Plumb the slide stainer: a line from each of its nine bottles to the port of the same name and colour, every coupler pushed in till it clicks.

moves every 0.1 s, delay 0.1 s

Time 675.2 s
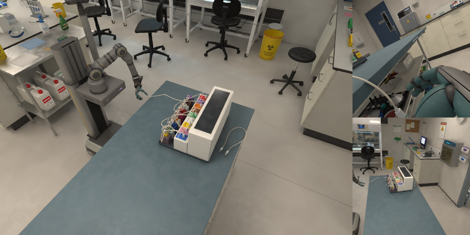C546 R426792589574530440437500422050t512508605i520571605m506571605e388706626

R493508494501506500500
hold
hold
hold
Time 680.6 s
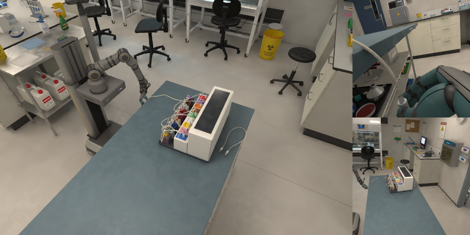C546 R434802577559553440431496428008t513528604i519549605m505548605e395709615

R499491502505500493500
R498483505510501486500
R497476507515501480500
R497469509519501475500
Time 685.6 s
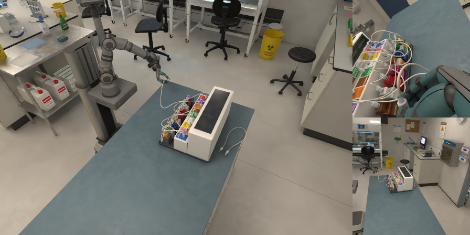C546 R480729563589530466455543421008t513528604i520549605m506548605e384668586

R535483455497497503500
R544479444496496503500
R548476437496496504500
R550475435496496504500
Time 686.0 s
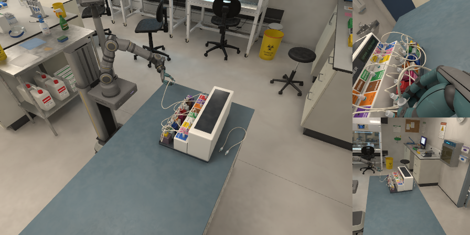C546 R491725549589532467456539419008t513528604i520549605m506548605e388670585

R550475434495495504500
R549479434493493505500
R548484433489491507500
R545493433485488511500
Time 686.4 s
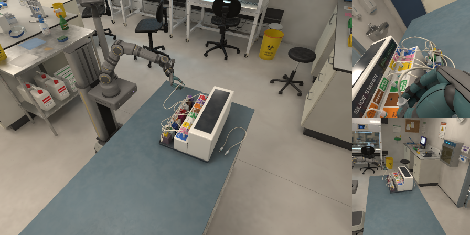C546 R507717529589536470459531414008t513528604i520549605m506548605e400675580

R543501435481485513500
R539512441480484514500
R536521449482486512500
R530532462487490508500
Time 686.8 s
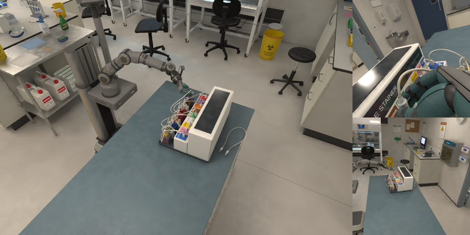C546 R521718509587543476470509405008t513528604i520549605m506548605e412686571

R525539474492494504500
R518539485496497502500
R512535491
R507526495499499500500
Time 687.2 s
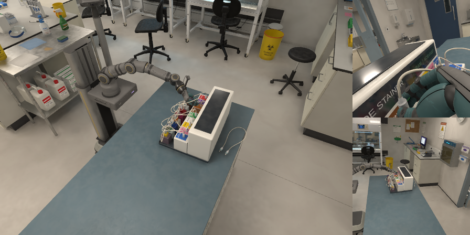C546 R529730501586546478476498403008t512528604i520549605m506548605e420700564

R504518497t502517494i499491497
R502510499
hold
hold
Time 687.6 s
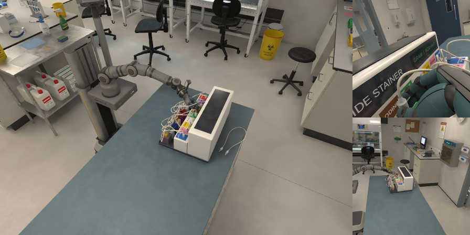C546 R531736500586546478477498403008t513528604i521548606m506548605e422705563

hold
hold
hold
hold
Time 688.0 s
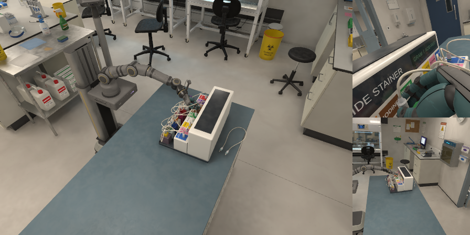C546 R531736500586546478477498403008t513528604i521548606m506548605e423706563

R499498499
hold
hold
hold
hold
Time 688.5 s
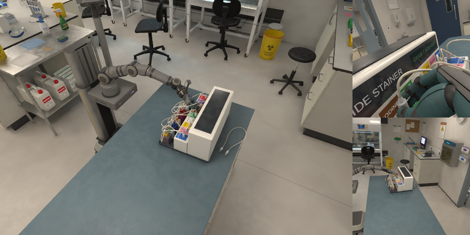C546 R531736500586546478477498403008t513528604i521548606m506548605e422705563

hold
R499500500
R499502500501500500500
R499503500
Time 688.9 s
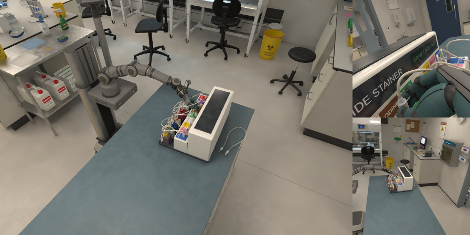C546 R531736500586546478477498403008t513528604i521548606m506548605e422705563

R499505500
R499506500501500501500
R499507500502500501500
R499507500
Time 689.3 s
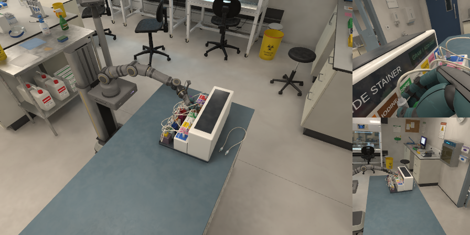C546 R530737500586546479477499403008t513528604i521548606m506548605e423705563

R499507499
R500507500
R500507500
R500506500
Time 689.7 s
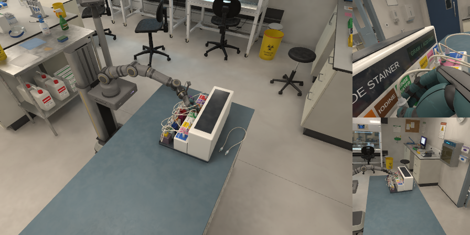C546 R530739500586547479477500403008t513528604i521548606m506548605e423706563

R499505499
R499504499
R499503499
hold
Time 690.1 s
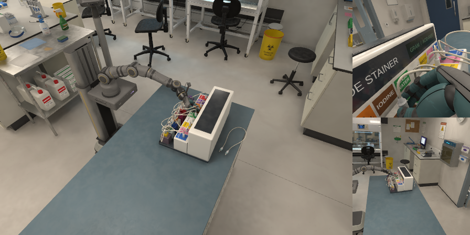C546 R530742500586547480477500403008t513528604i521548606m506548605e423707563

hold
hold
Ri498492497
Rt501511496i498496498m499497498
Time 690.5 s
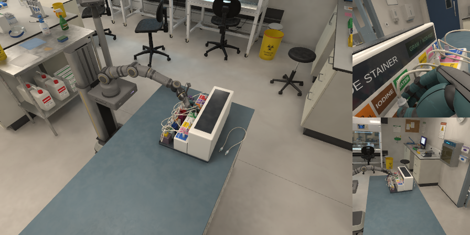C546 R530742500586547480477500403008t513528604i521548606m506548605e423707563

Rt500501499i499503499m500504499
Rt500495500i500507500m500508500
Rt500494500i500507500m500508500
Rm499505501
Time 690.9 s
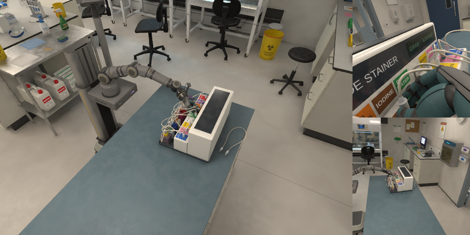C546 R530742500586547480477500403013t513527604i520552605m506551604e423707563

Ri500502500
hold
R500499500t500500501
R500498500500501497500e502500506
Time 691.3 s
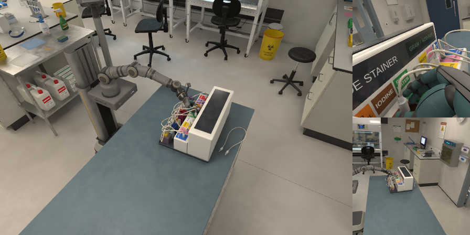C546 R530742500586547479477500403022t513522604i520556605m505557605e423707563

R500498500499501494500t500501500
R500497500498500491500
R500496500497500489500
R500496500497500489500
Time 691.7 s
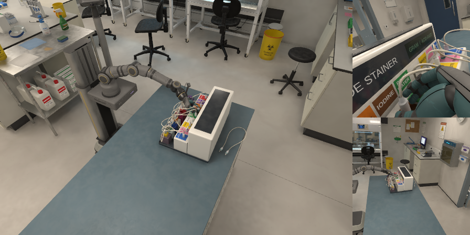C546 R530742500588543479476500403021t513523605i520556605m505557605e424707565

R500496500498501490500
R500498500498500493500
hold
hold
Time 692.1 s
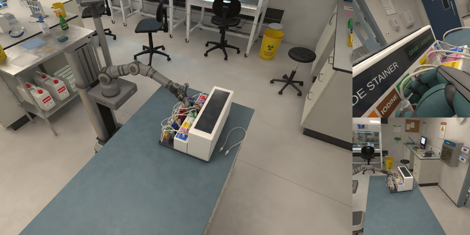C546 R531740500592533477476500403021t513523604i520556605m505557605e425707569

hold
hold
Rm500499500
Rt500504500i500495500m500495500
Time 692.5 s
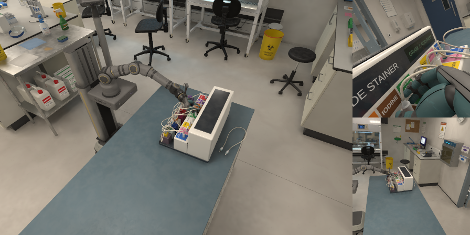C546 R531740500592531477476500403021t513523604i520556605m505557605e425708569

hold
Rt500504500i500495500m500495500
Rt500504500i500495500m500495500
Rt500504500i500495500m500494500
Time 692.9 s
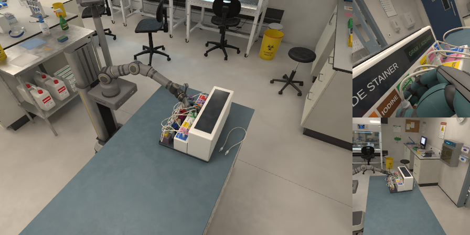C546 R531740500592531477476500403014t513526604i520552605m505552605e425708569

Rt500499500i500495500m500500499
Ri500494500
Ri500494500
Ri500494499
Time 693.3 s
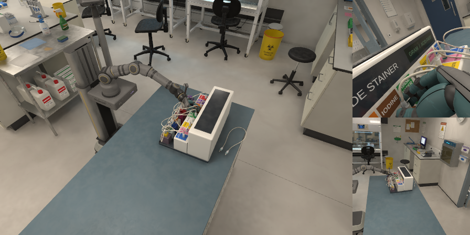C546 R531740500592531477476500403010t513526605i520547606m505551606e425708569

Rt500501500i500494498
Rt501513496i498493497m500495498
Rt502524491i496490495m500490496
Rt503530486i495487493m499487494
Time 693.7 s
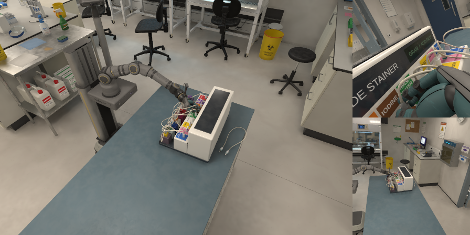C546 R531740500592531477476500403007t513526605i521542605m505550605e425708569

Ri495487494
Ri496487494
hold
Rt503524489i497488494m500489495
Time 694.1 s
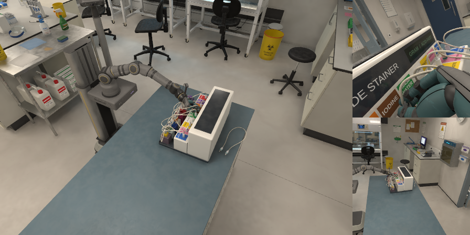C546 R531740500592531477476500403004t513529604i519541605m504549604e425708569

Rt502520492i497490495m500491496
Rt502522491i497489495m500490496
Rt503524489i498487494m500489495
R499502500t502520492i498489495m500491496
R499505500t503523490i499487494m500489495
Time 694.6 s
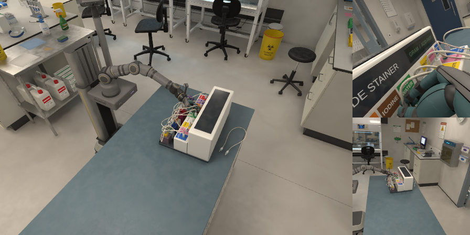C546 R531740500592531477476500403004t513529604i517542605m504549605e425708569

R499507500t503526489i497487494m500488495
R500509500t503529487i494487494m500487494
R500511499i495485493
R500513499m500486493
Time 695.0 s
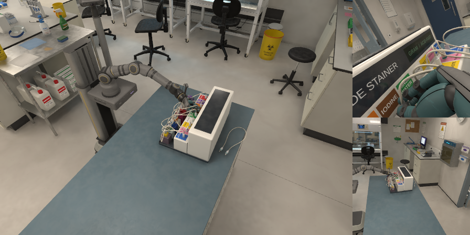C546 R531741500593530477476500403004t514530604i521542606m505550605e425708570

R500515499t502529486
R500518499i494484492m499485493
R500518499
hold
